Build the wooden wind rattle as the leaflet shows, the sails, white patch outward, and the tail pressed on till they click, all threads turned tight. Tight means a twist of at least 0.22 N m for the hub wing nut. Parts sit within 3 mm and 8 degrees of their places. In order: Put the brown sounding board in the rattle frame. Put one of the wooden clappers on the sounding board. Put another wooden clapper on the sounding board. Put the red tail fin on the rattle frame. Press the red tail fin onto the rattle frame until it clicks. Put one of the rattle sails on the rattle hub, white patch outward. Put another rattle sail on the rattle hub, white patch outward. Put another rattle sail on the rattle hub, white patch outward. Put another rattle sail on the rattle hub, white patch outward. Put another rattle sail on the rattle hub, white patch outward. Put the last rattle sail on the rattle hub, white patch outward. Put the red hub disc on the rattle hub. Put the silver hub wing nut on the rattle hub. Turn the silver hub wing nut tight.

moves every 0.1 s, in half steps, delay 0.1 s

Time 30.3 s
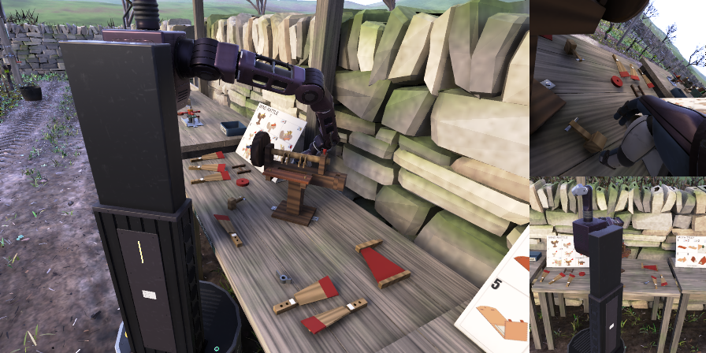C526 R538634524500600500411500545043t512512604i520570605m505566605r491534555l482532550e531541486

R497552497t500499500i500499500m500499500
R497540497t501506499i500498500m500496499
R497522500t500502500i500498500m500499500
Rt501508499i500495500m500496499
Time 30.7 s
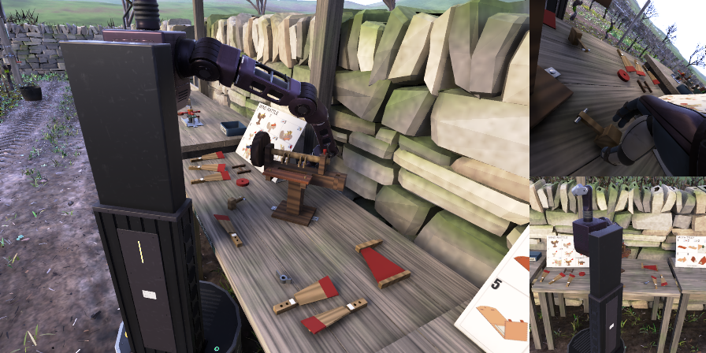C526 R538644524500600500411500545038t513514604i520567605m505564605r491534555l482532550e527550489

Rt500499500i500498500m500501500
hold
Rm500502501
Rt500504500i500496500m500496500
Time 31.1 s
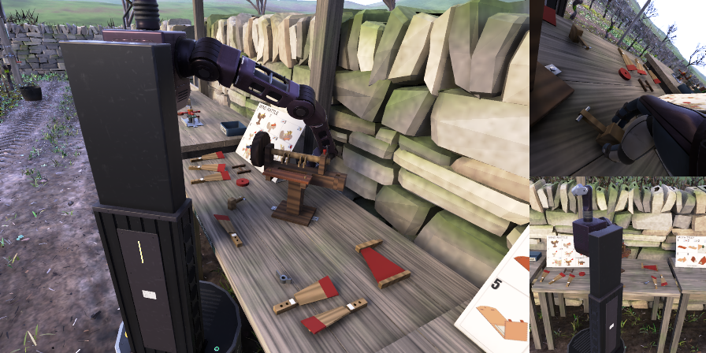C526 R538644524500600500411500545036t513515604i520564605m505564605r491534555l482532550e527550489

Rt500504500m500496500
Ri500496500m500495500
Rt500503500i500496500m500496500
Rt500503500i500496500m500496500
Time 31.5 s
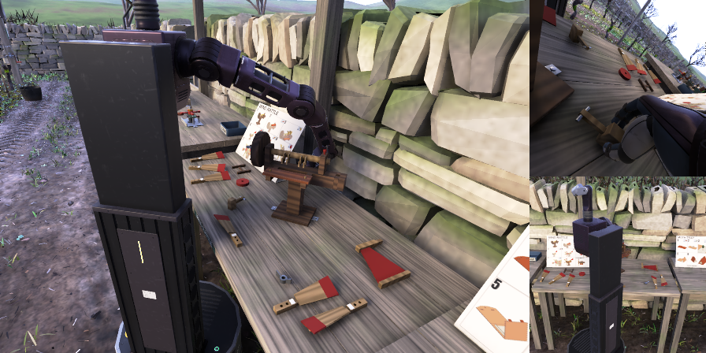C526 R538644524500600500411500545027t513519604i520559605m505559605r491534555l482532550e527550489

Ri500496500m500495500
Rt500503500i500496500m500496500
Rt500503500i500496500m500495500
Ri500496500m500495500
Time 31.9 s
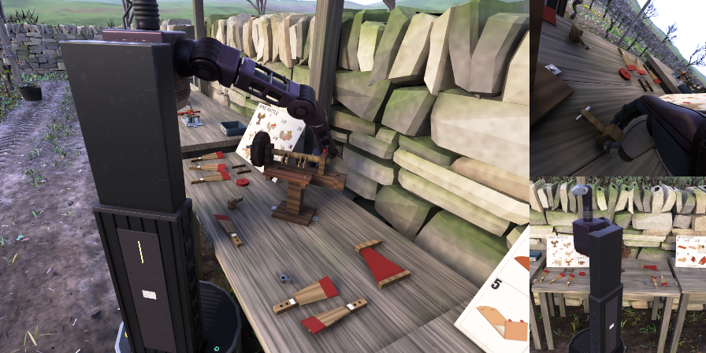C526 R538644524500600500411500545020t513522604i520554605m505554605r491534555l482532550e527550489

Rt499500500i500499500m500499500
Rt500509498i499497499m500497498r500500499l501501499
Rt501518495i499493498m500494497r500500498l501501498
Rt502523493i499491497m500491496
Rt502520493i499490497m499490496r500500498l501500498
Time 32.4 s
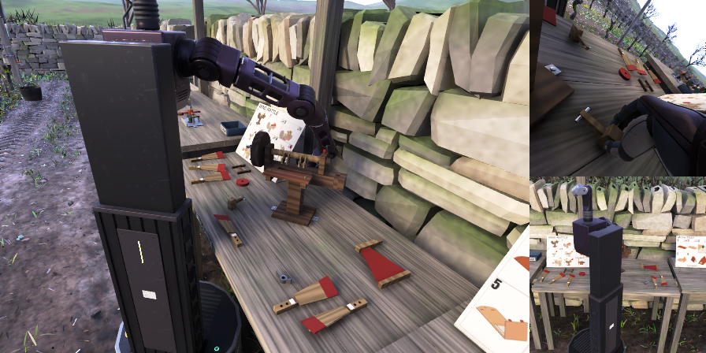C526 R538644524500600500411500545017t513523604i520554605m505553605r491534554l482533548e527550489

R497486500t502521493i498488496m499488495r500500498l500500498
R497464500r500500498
R497436503500502500500r500500498l500500498e523452461
R496412510500504500500r500500498e525436451
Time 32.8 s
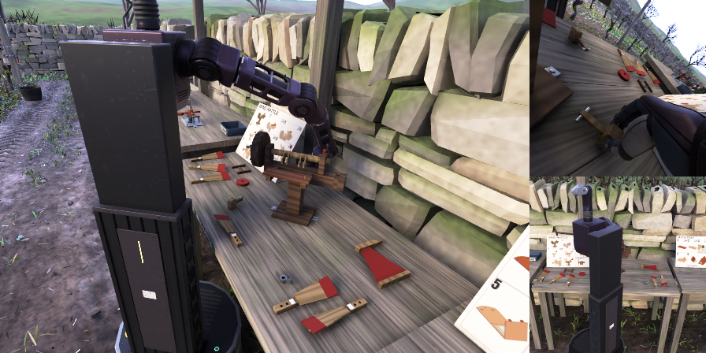C526 R538640524500600500411500545017t513524604i519553605m505553605r492534552l482533546e530544485

R488400525497514503500
R479404548493526504500t503522492r500500498l500501498
R472412563491536506500
R470416570490542507500
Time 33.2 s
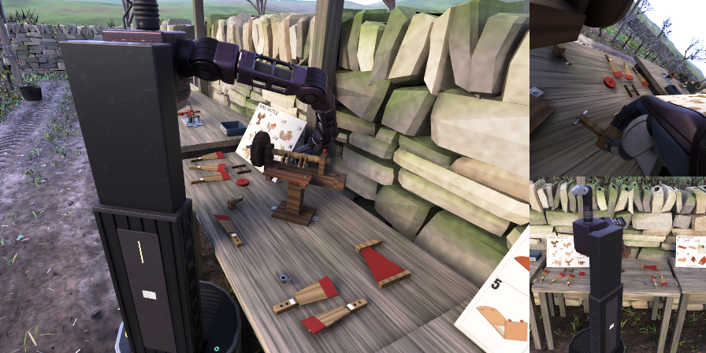C526 R536624528499600498415500553017t513523604i519553605m505553605r492534550l482533545e533535479

R470418570490544507500t502522492m500490496r500501499l500501499
R470418570490542507500
R469418569490542507500
R469418569489542508500
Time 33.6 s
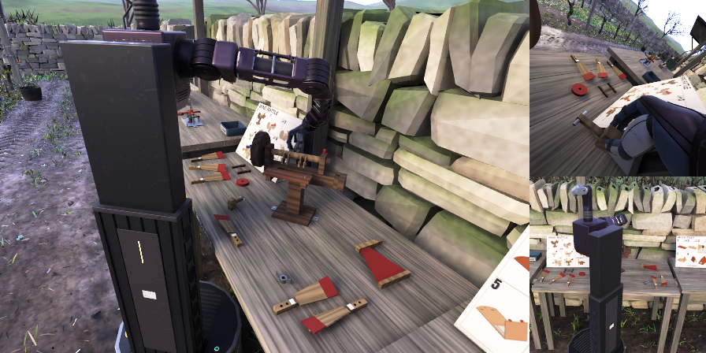C526 R529606544493599491435502576017t513524604i519553605m506553605r492534548l482535543e534527477

R470418570490542507500r500501499
R470420570490542507500
R469420569490542507500
R469418569490544507500
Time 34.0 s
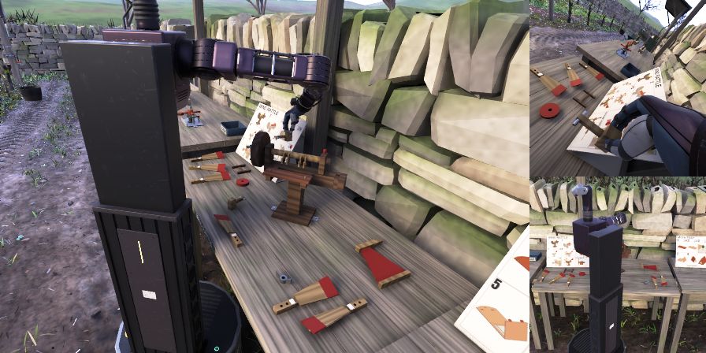C526 R524590557486598487459506591017t513524604i519553605m506553605r492535547l482535543e534526481

R469418569490542507500
R471418567490542507500
R471420567490542507500e496482551
R469420569490544507500e492480558
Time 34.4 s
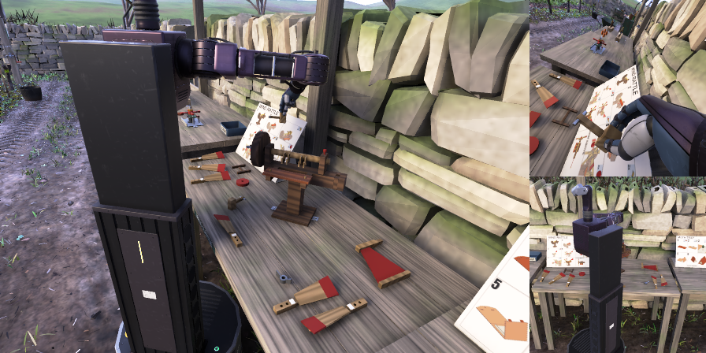C526 R518575570478596486485511598017t513524604i519553605m506553605r492535547l482535543e534524489

R469418569489542505500
R469420566489542505500
R469420566490542507500
R471422565490540507500t501522492i499490497r500501499e475464569
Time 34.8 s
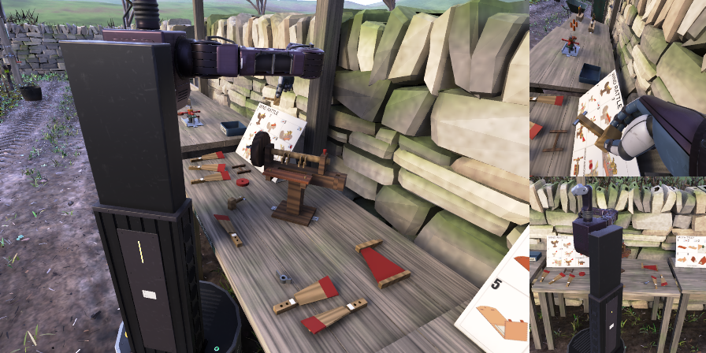C526 R513561582471595486510518598017t513524604i519553605m506553605r492535547l482535543e532521499

R474428559491536506500e472454569
R476436551493532504500e472448558
R480450539494526503500e475454541
R484462527496520501500e480458528
